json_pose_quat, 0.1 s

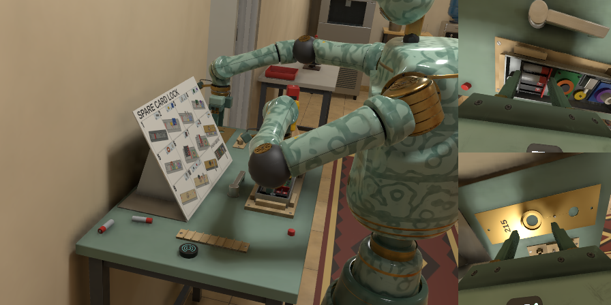R 623 -316 56, 1 -1 -100, 2 -100 1, 66. L 356 59 46, -1 1 -100, 1 -100 -1, 56. Base. Camera 208 1251 613, 21 -90 -37, -96 -26 8
{"right": {"position": [0.623, -0.316, 0.056], "rotation": [0.006, 1.000, 0.009, 0.004], "gripper": 0.066}, "left": {"position": [0.356, 0.059, 0.046], "rotation": [0.004, -1.000, -0.003, 0.003], "gripper": 0.056}, "base": [0.000, 0.000, 0.000]}

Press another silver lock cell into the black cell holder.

{"right": {"position": [0.623, -0.316, 0.057]}, "left": {"position": [0.355, 0.058, 0.054]}}
